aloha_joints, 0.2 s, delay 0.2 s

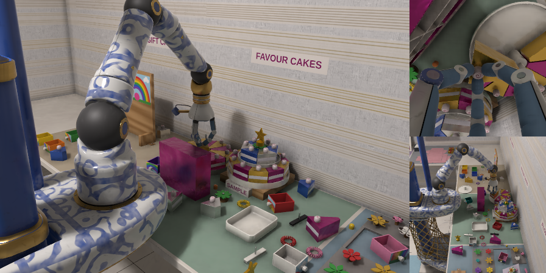R joints -33 39 -20 98 17 45 -11, 528 155 907, 2 1 -100, 96 27 2, 12, tips 0 -14 145, 12 7 145, -12 7 145. Torso joints 558. Base. Camera -321 -692 1391, 67 65 -36, 70 -71 2
[-0.570, 0.683, -0.341, 1.704, 0.303, 0.788, -0.190, 0.09, 0.000, -0.014, 0.145, 0.012, 0.007, 0.145, -0.012, 0.007, 0.145, 0.558, 0.000, 0.000, 0.000]

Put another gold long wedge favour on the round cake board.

[-0.578, 0.695, -0.348, 1.696, 0.294, 0.787, -0.178, 0.00, 0.000, -0.007, 0.142, 0.003, 0.002, 0.139, -0.002, 0.001, 0.140, 0.558, 0.000, 0.000, 0.000]
